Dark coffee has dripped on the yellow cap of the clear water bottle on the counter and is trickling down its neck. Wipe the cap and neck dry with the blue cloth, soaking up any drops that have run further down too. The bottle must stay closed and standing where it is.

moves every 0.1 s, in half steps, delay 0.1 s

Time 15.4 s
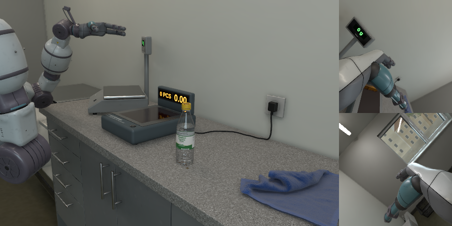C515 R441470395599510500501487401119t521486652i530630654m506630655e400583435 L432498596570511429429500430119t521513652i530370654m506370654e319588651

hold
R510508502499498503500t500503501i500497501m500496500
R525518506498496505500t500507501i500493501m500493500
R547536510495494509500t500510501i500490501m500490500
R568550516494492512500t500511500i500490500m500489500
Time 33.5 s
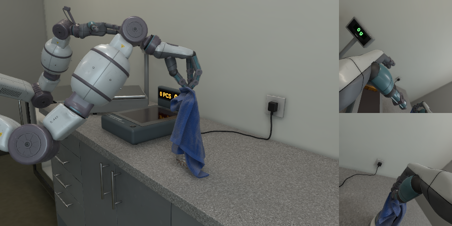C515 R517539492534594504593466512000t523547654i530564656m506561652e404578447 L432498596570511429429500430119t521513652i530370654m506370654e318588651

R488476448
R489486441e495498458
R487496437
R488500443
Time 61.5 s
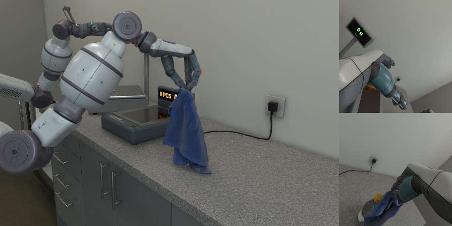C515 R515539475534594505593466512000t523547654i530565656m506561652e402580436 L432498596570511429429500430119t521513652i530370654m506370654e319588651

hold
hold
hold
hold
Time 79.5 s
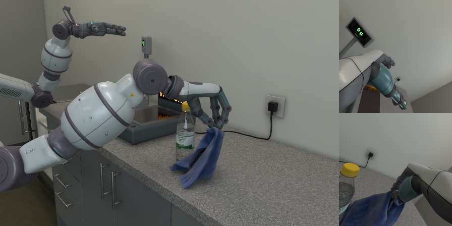C515 R537561453543589513585455526000t523547654i530565656m506561652e397584424 L432498596570511429429500430119t521513652i530370654m506370654e319588651

R526466465502490499500
R521472474502492499500
R511482486
R503494496499498498500
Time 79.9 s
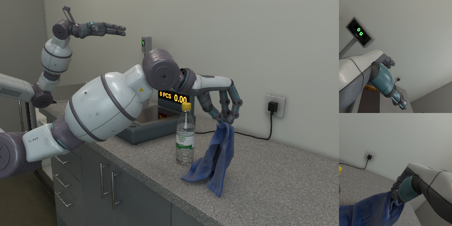C515 R542556447542589516584455531000t523547654i530565656m506561652e400575424 L432498596570511429429500430119t521513652i530370654m506370654e319588651

R500500500
hold
hold
hold
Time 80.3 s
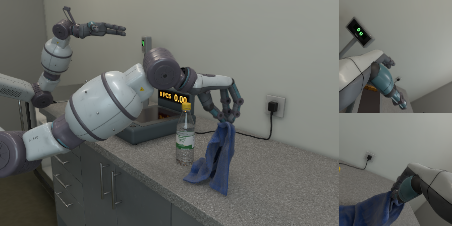C515 R542556447543589516583454531000t523547654i530565656m506561652e400576424 L432498596570511429429500430119t521513652i530370654m506370654e319588651

hold
hold
hold
hold
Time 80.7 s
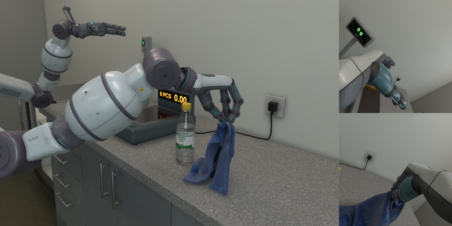C515 R542556447543589516583454531000t523547654i530565656m506561652e400576424 L432498596570511429429500430119t521513652i530370654m506370654e319588651

hold
hold
hold
hold
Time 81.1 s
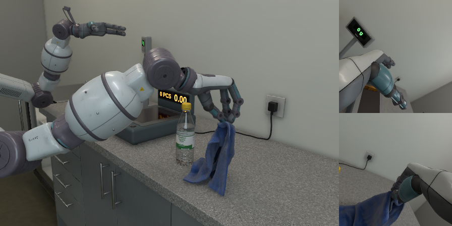C515 R542556447543589516583454531000t523547654i530565656m506561652e400576424 L432498596570511429429500430119t521513652i530370654m506370654e319588651

hold
hold
hold
hold
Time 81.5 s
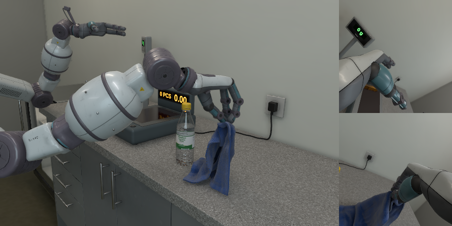C515 R542556447543589516583454531000t523547654i530565656m506561652e400576424 L432498596570511429429500430119t521513652i530370654m506370654e319588651

R505498497505508502500
R512496492510516502500
R516494488515524504500
R519492484520528504500
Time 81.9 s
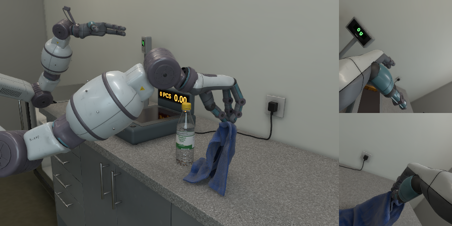C515 R544555446543589518587454520000t523547654i530565656m506561652e401575425 L432498596570511429429500430119t521513652i530370654m506370654e319588651

R522490485521530503500
R523490484519532502500
R522492485519532502500
R522492485519532502500
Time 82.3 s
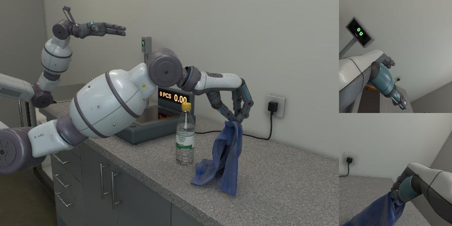C515 R549553443545587522589456494000t522547654i530565656m506561652e402574429 L432498596570511429429500430119t521513652i530370654m506370654e319588651

R521492483520532504500
R522490485520532504500
R522492485520532504500
R522494485519532502500
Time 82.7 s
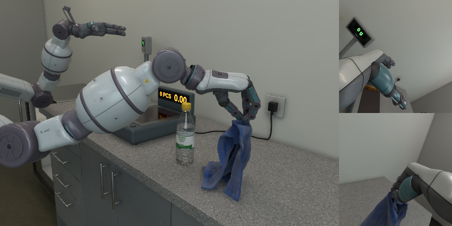C515 R553551440547585524587462468000t522547654i530565656m506562652e404571434 L432498596570511429429500430119t521513652i530370654m506370654e319588651

R523498484519534502500
R523504484520534504500
R523508484521532503500
R523518484519532502500
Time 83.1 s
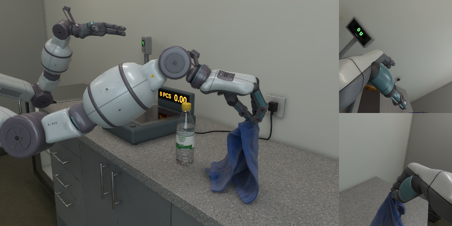C515 R558552437550582526577471444000t522547654i530564656m506562652e406566439 L432498596570511429429500430119t521513652i530370654m506370654e319588651

R524536486519532502500
R525552488517530503500
R522576490512522503500
R517590494507514501500
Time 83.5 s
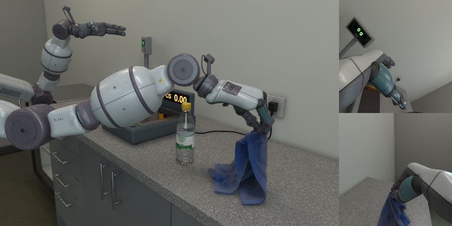C515 R563562434554580526565480427000t521548653i530564655m506562652e408563443 L432498596570511429429500430119t521513652i530370654m506370654e319588651

R511602495
R508602498
R508602498500502500500
R506594499
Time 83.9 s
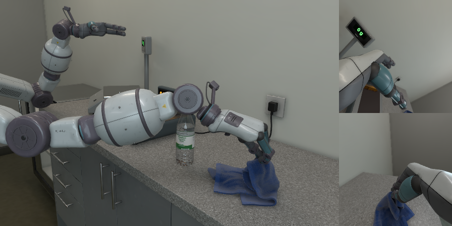C515 R565583434554580525563481424000t521548653i530564655m505562652e406570444 L432498596570511429429500430119t521513652i530370654m506370654e318588651

R504576500
R504556500500500500500
R502530499
hold
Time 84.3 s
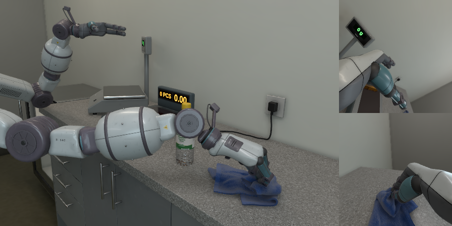C515 R566595434554580525563482424000t521548653i530564655m505562652e405573444 L432498596570511429429500430119t521513652i530370654m506370654e319588651

hold
R500500500
Ri498475489
R500500500t502518493i499490496m500505501
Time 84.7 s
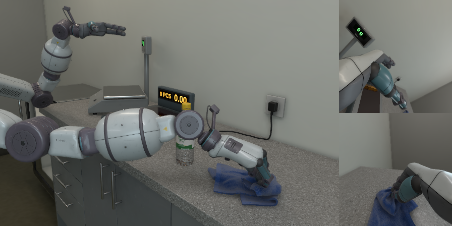C515 R566595434554580525563482424000t521547653i530564655m505562652e405573444 L432498596570511429429500430119t521513652i530370654m506370654e319588651

R500496500t500488500i500516501m500524503
R500496500t500470500i500536500m500537503
R500496500t501464500i499539498m501530501
R500496500i499525498m501518500
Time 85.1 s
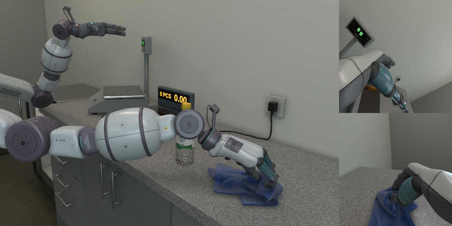C515 R566594434554580525563482424050t521524654i530594656m506595655e405573444 L432498596570511429429500430119t521513652i530370654m506370654e319588651

R500496500i500509498m500509499
R500496500t500497500i500501500
R500496500
hold
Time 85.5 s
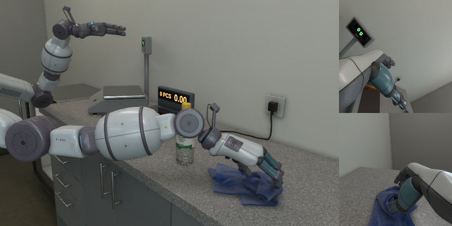C515 R566594434554580525563482424070t521512653i530603654m506603654e405573444 L432498596570511429429500430119t521513652i530370654m506370654e319588651

R500494500
R496478497
R494456492
R490428485
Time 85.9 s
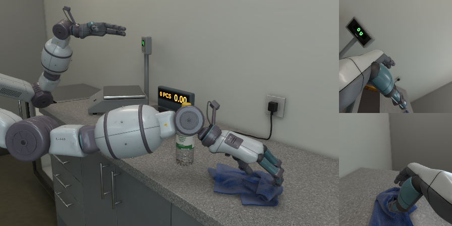C515 R566589433554580525562482424070t521513653i530603655m506604654e405572444 L432499596570511429429500430119t521513652i530370654m506370654e319588651

R486406480
R479392479
R473390480e500480478
R464394480
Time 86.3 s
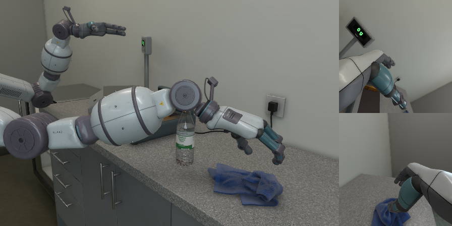C515 R562568429554580525562481424070t521513653i530603655m506604654e406569440 L432498596570511429429500430119t521513652i530370654m506370654e318588651

R454398478
R441410480
R439416483
R447436486
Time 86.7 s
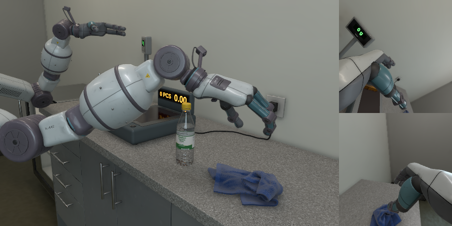C515 R551549424555580525562481424070t521513653i530603655m506604654e405570436 L432498596570511429429500430119t521513652i530370654m506370654e318588651

R461454488
R480478494
hold
hold
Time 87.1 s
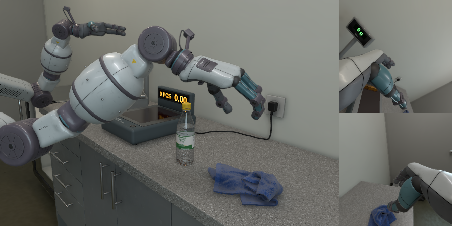C515 R545542423554580525562481424070t521513653i530603655m506604654e404571434 L432498596570511429429500430119t521513652i530370654m506370654e318588651

hold
hold
R500500500
hold
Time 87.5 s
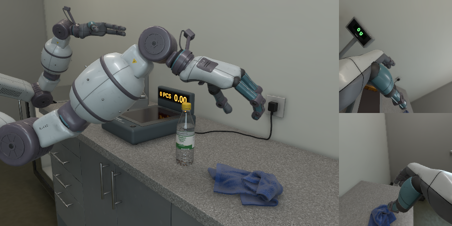C515 R545542423554580525562482424070t521513653i530603655m506604654e404571434 L432498596570511429429500430119t521513652i530370654m506370654e318588651

hold
hold
hold
hold
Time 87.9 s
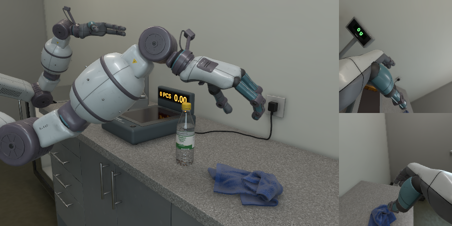C515 R545543423554580525563482424070t521513653i530603655m506604654e404571434 L432498596570511429429500430119t521513652i530370654m506370654e318588651

hold
hold
hold
hold
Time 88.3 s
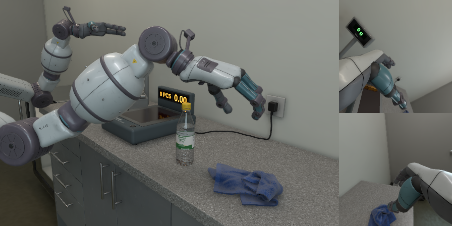C515 R545543423554580525563482424070t521513653i530603655m506604654e404571434 L432498596570511429429500430119t521513652i530370654m506370654e318588651

hold
hold
hold
hold
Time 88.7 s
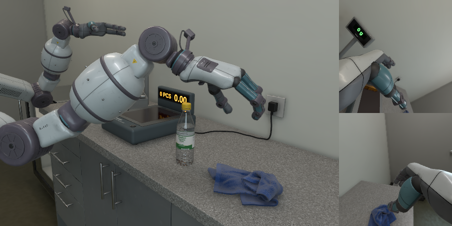C515 R545543423554580525563482424070t521513653i530603655m506604654e404571434 L432498596570511429429500430119t521513652i530370654m506370654e318588651

done
